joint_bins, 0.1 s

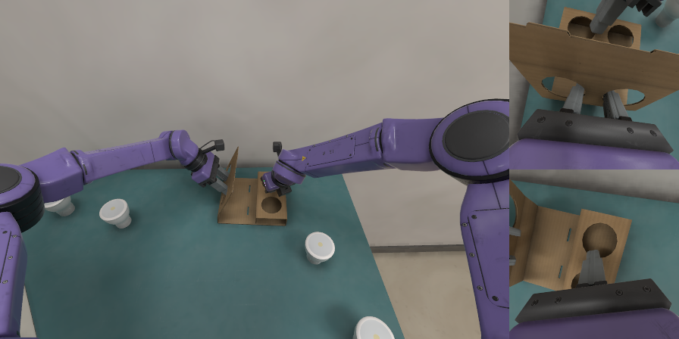R joints 120 8 34 92 94 30 45, 590 -48 59, 40 17 -90, 38 -92 0, 0. L joints 97 34 62 76 125 59 -90, 583 92 76, -1 -61 -79, -100 2 -1, 37. Torso joints 786. Base. Camera 125 0 642, 68 1 -73, 2 -100 0

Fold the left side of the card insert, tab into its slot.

127 128 128 127 129 128 127 0 121 130 133 123 133 129 120 78 128 128 128 128
